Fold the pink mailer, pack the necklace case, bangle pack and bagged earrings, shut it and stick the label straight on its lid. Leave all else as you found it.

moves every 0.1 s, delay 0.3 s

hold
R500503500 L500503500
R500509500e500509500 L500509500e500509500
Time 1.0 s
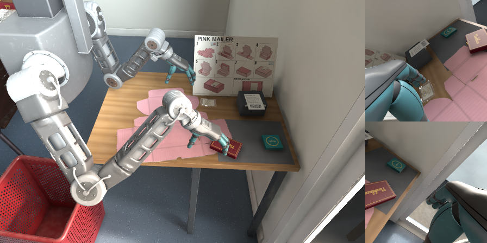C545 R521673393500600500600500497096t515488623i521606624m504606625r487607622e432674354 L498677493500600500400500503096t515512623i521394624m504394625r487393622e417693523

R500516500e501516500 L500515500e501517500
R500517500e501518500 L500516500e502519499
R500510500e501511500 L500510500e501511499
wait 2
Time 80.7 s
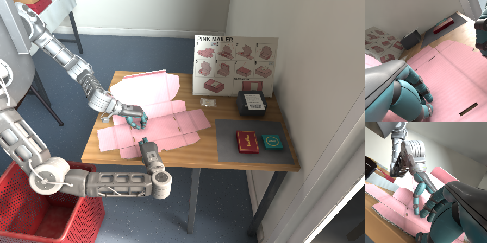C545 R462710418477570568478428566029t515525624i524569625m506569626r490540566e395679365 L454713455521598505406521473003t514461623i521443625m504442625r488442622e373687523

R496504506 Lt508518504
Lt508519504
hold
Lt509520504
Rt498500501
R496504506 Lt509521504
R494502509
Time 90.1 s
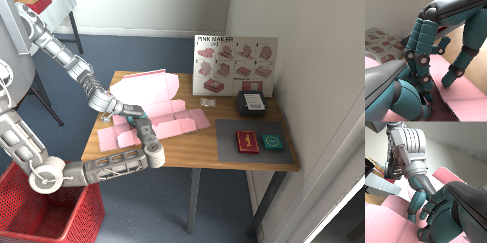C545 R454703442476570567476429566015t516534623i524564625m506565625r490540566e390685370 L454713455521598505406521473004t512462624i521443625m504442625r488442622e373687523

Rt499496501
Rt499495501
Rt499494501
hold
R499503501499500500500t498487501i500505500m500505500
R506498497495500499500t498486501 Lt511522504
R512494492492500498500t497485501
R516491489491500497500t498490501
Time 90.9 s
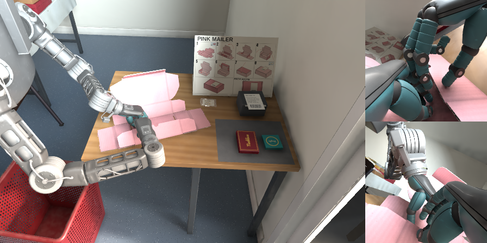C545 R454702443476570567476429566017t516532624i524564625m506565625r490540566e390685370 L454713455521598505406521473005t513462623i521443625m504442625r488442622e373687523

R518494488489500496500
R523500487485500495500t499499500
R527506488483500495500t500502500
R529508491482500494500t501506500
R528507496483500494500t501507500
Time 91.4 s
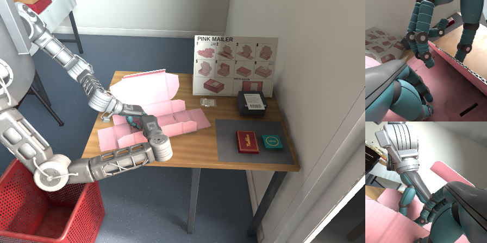C545 R464700438481583552472444578038t514516625i524569625m506570625r490540566e399678369 L454713455521598505406522473004t514461623i521443625m504442625r488442622e373687523

R528505502486500495500
R528504507487500496500 Lt509522504
R528503509488500496500
R521502506490500497500
R509501502
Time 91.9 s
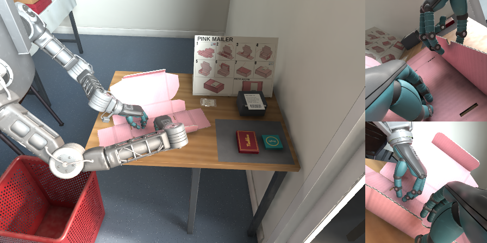C545 R479703436489595530468468589031t515523625i524569625m506570625r490540566e410670373 L454713455521598505406522473004t514461623i521443625m504442625r488442622e373687523

Lt509521504
hold
hold
R499501499
Rt500506500i500495500m500495500 L496518499t509521504
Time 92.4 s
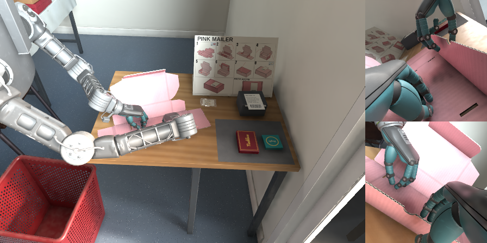C545 R486704438492598519467479592031t515524625i524569625m506570625r490540566e417664381 L454713455521598505406521473004t514461623i521443625m504442625r488442622e373687523

L496515499
Rt500506500i500495500m500495500 L495510499t508520504
Rt500506500i500495500m500495500 L495505498
Rt500506500i500495500m500495500 L495501497
Rt500506500i500494500m500495500 L495497497
Rt500506500i500494500m500495500 L494494497t501513502
Rt500506500i500494500m500495500 L490490495501499500500t500506501
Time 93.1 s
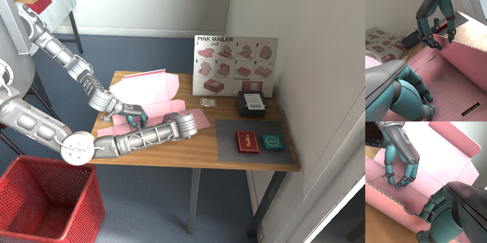C545 R486704438492598519467479592016t515531625i524562626m506563625r490540566e417664381 L454712456520598506406521473008t519466625i521443625m504442625r488442622e373687523

Rt500506500i500494500m500495500 L487487492500498500500t495491499e502498494
Rt500501499i500494500m500495500 L484486490500498500500t494485497e506495496
Ri500498499m500495500 L482486489501498500500t495486497e510492497
Rt501510497i499496498m500498499 L480486488501498500500t497492498e512490496
Rt502523492i497491496m499494496r500500497 L480486487500498500500e513489495
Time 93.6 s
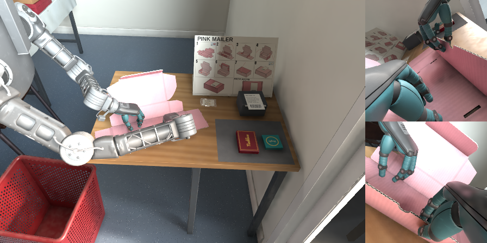C545 R486704438492598519467479592001t515539625i524555626m506555625r490540566e417664381 L449707453520598506407521471018t519475627i521443625m504442625r488442622e374686521

Rt504534485i497489494m499491494 L480486488500498500500e513489494
R500501500500500499500t504535483i497487493m499489493r500500497 L481488489501498500500t500499500e512490493
Rt505535483i496484492m499488493r500500497 L488493493e508493495
Rt504533484m499487493
Rr500500497 L500500500
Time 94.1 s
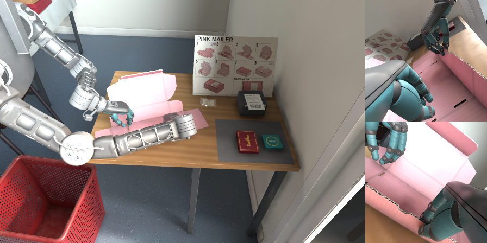C545 R486704438492598519467479592000t515540625i523552626m506553625r490540564e417664381 L440700447520598507408521468007t515465624i521443625m504442625r488442622e379682519

Rr500501497
hold
Rr500501497
hold
R500501501
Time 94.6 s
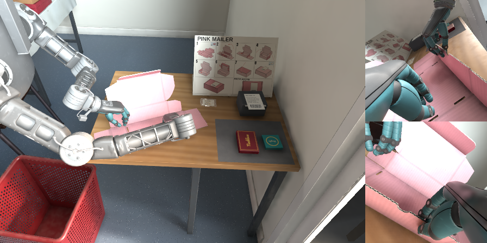C545 R486704438493598519467480592000t516541625i528552626m509553625r490541559e417664381 L437698445520598508408522467007t515464624i521443625m504442625r488442622e381680518

Rt503533484r500501499
hold
R500501501
hold
R499501500500502500500 L498500503499501500500t500512500i500487500m500488500r500492499
R496501500500505500500t504533483i491483492r500501499 L496500508499503500500t500524500i500480500m500481500r500478500
R493501499500508501500 L493501513499505499500t500534500i500471501m500468500r500470501
R491501499500509501500e486509483 L492501515499507499500t500538499i500466501m500464501r500461500
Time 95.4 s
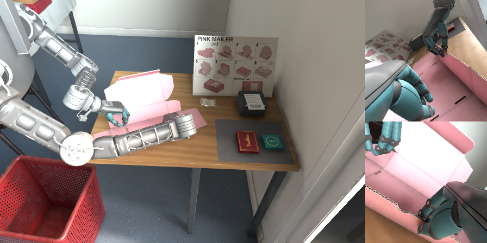C545 R486704439493598519467480592000t517541625i528552626m509553625r490542556e417664381 L437698445520598508408521467007t515464624i521443625m504442625r488442622e381680519

R490501499500511500500 L492501517498508499500t500527498i500473499r500476500
R489501499500512500500 L493501520498510500500i500485498m500483499r500486499
R487501500500514500500 L491501524498510499500t500504499i500494498r500493499
R484501501500516500500 L488501528496509498500
R481502502500519500500t506534483m495485492 L487501532494510498500e481497553
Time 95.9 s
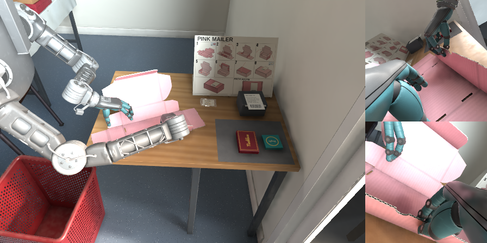C545 R483704438496598520480480596000t516541625i528550625m509554625r490543555e411668374 L434698451522597504406522476093t515508624i521400626m504401626r488400622e379682529

R479502503500521500500 L488502537494512499500e477491561
R476502506500523500500 L489502543493512499500e469484567
R473502508500525501500 L488502549490511500500e459477570
R471502510500527501500 L489502553489510501500e451467573
R470502513500527500500t508534483i492486493m495483491 L492503557489511502500e448454570
